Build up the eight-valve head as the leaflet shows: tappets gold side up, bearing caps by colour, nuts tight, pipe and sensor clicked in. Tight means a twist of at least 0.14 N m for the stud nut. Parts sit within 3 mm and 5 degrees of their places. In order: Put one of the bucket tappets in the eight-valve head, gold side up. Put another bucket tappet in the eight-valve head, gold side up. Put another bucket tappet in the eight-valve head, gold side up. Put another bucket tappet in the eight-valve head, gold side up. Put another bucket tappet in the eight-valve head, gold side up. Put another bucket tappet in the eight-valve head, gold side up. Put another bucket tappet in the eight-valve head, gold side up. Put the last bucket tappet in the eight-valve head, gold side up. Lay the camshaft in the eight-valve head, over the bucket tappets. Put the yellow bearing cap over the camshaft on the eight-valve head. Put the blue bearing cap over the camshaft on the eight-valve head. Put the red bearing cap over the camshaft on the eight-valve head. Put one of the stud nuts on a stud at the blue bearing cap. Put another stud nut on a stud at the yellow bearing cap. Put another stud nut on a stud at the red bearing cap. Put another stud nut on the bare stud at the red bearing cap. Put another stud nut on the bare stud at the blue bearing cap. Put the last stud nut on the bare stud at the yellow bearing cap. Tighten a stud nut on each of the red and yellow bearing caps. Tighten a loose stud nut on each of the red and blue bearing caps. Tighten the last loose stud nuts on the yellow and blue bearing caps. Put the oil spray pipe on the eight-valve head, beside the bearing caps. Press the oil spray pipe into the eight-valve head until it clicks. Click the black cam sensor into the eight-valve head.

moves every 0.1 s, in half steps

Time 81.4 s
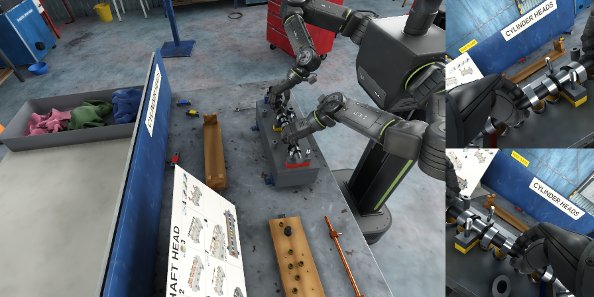C548 R543658442495598480401493491018t513524604i519556605m505554606r491536547l482536542e567592525 L546659398491597521599507508013t513477604i520449606m505453605r492464548l482466543e600596324

Rt500498499i500502499m500502499 Lt500501499i500498499m500498499
R502498501t500491500i500509500m500508499r500499503l500499503 Lt500507500i500491500m500489500r500500501l500501502
Rt500491501i500510501m500509500l500499502 Lt500512500i500487500m501482499r500502505l500501504
Ri500506501m500507500r500498506l500499503 Lt500509501i500490500m500486500r500501504
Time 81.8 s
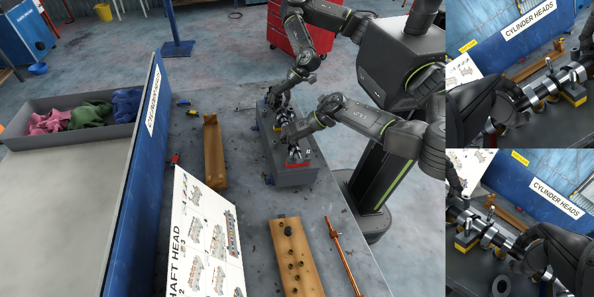C548 R543658442495598480401493491028t513519604i519562605m505559605r491535548l481535544e567592525 L546659398491597521599507508023t512480604i520444605m505446605r492464549l482466544e601596324

Ri501500500l501498505 Lt500503501m500494500
Rr500500503 Lr500502504l500500501
Rr500500502 Lt500498500r500502505l500500501
R502494501t500501500r500500502 L502494501r500502505
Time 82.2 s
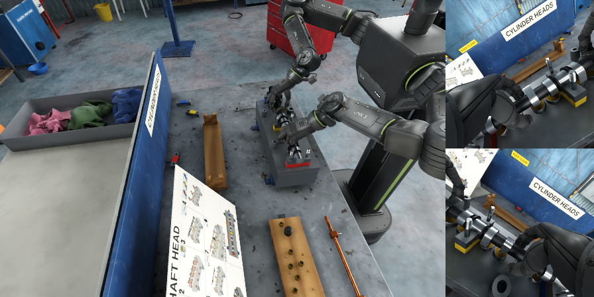C548 R543658442495598480401493491037t512514605i520564605m505564605r492534554l482533549e567592525 L546659398491597520599508508037t512486605i520436605m505436605r492467553l482467548e601596324

R502484501l500500501 L503484499503500499500r500500504l501500501
R500468500 L503464499r500499504l501500502
R502450501 L503438499r500499501
R503440502 L504428501r500500499
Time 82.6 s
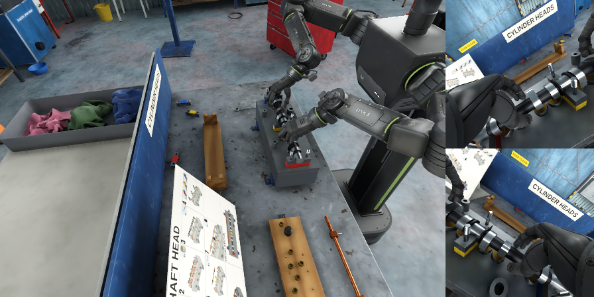C548 R543655442495598480401493491036t513515605i520564605m505564605r492534555l482533550e568589525 L546656398491597521599507508036t512485604i520436605m505436605r492467557l482467549e603594323

R503444502 L503432502
R502458501e512474503 L503452502
L501472503r500499499
hold
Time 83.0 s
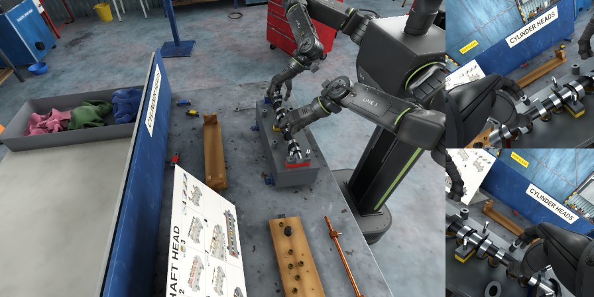C548 R543647442495598480401493491036t513515605i520564605m505564605r492534555l482533550e570585526 L547646398491597522599507508036t512485604i520436605m505436605r492467556l482467550e605591323

L500494500
hold
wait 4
R501500503
hold
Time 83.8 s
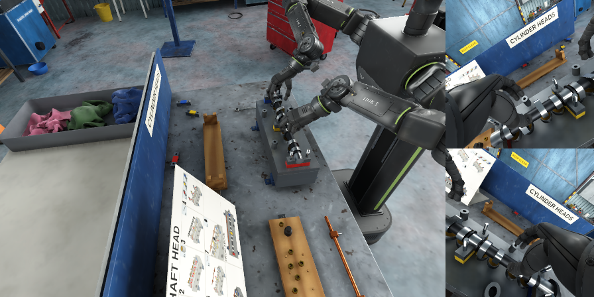C548 R543646442495598480401493491036t513515605i520564605m505564605r492534555l482533550e570585526 L546645398491597522599507508036t512485604i520436605m505436605r492466556l482467550e605590323

hold
hold
B500499501
B505494510
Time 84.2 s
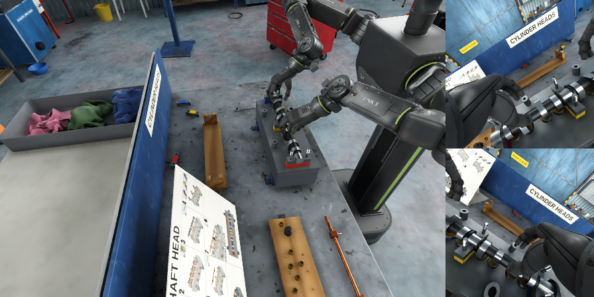C548 R543646442495598481401493491036t513515605i520564605m505564605r492534555l482533550e570585527 L547645398491597522599507509036t512485604i520436605m505436605r492466556l482467550e605590323

B513484525
B522474542
B529466555
B533462563
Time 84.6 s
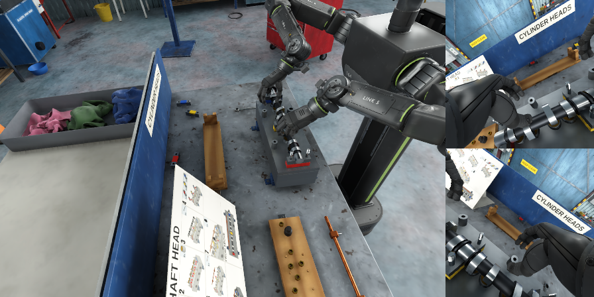C548 R532646438498598480403493477036t513515605i520564605m505564605r492534555l482533550e551585526 L542645395488597520597507522036t512485604i520436605m505436605r492466556l482467550e609590327

B533461564
B531464560
B526469551
B519478537
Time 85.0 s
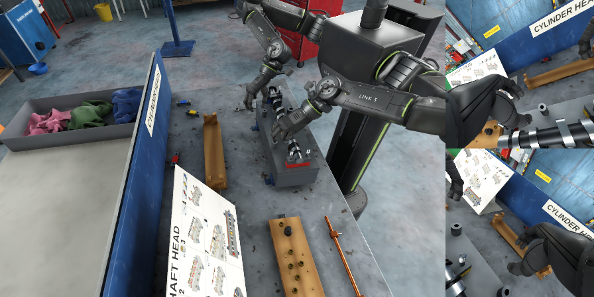C548 R520647431501598480408493461036t513515605i520564605m505564605r492534555l482533550e522585520 L537645390485597518592507539036t512485604i520436605m505436605r492466556l482467550e616590335

B510489519
hold
hold
hold
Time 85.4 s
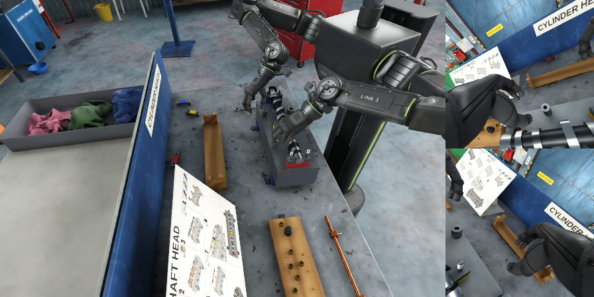C548 R520646429501598480409493459036t513515605i520564605m505564605r492534555l482533550e517585518 L537645389484597518591507540036t512485604i520436605m505436605r492466556l482467550e617591336

hold
hold
hold
Rt500497501i499504501m500495498
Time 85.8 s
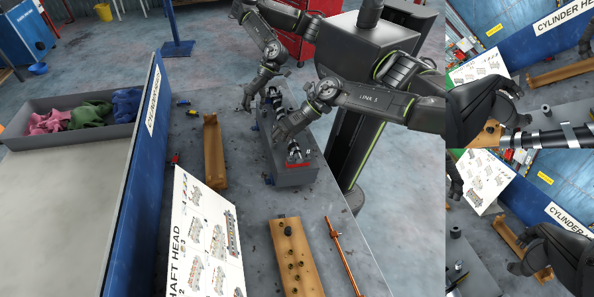C548 R519647430502598480409493459036t513515605i520564605m505564605r492534555l482533550e517585518 L537645389485597518591507540036t512485604i520436605m505436605r492466556l482467550e617590336

Rt500489501i497513501m499485488
Rt500480500i495520500m499475473
Rt500479498i495520498m500478466
Rt500485497i495512497m501489474
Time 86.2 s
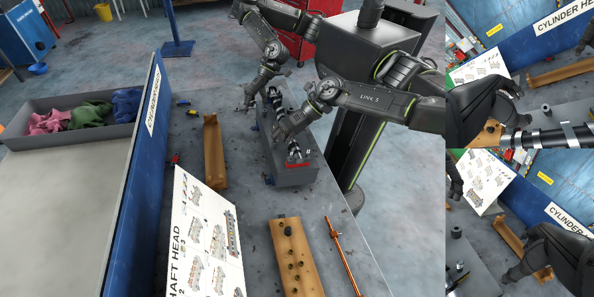C548 R519646430501598480409493459052t512497605i516584606m504539579r492534555l482533550e517585518 L537645389485597518591507540036t512485604i520436605m505436605r492466556l482467550e617590336

Ri498505498m501497484
Ri498502499
Rm500500496
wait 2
Ri500502499
